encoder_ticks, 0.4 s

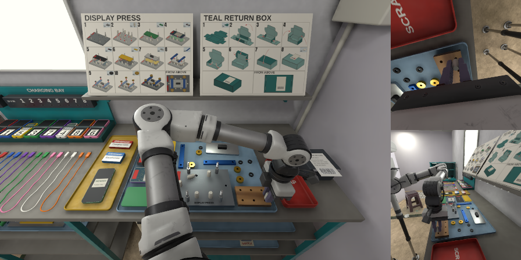R joints -23 104 92 125 79 81 -10, 542 -250 50, 0 1 -100, -100 1 0, 15. Torso joints 639. Base. Head 0 38. Camera 256 0 563, 79 0 -62, 0 -100 0
1784,3235,3093,3471,2947,2966,1935,15,639,0,0,2048,2048,2481

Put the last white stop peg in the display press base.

1694,3257,3027,3478,2893,3005,2006,7,639,0,0,2048,2049,2481
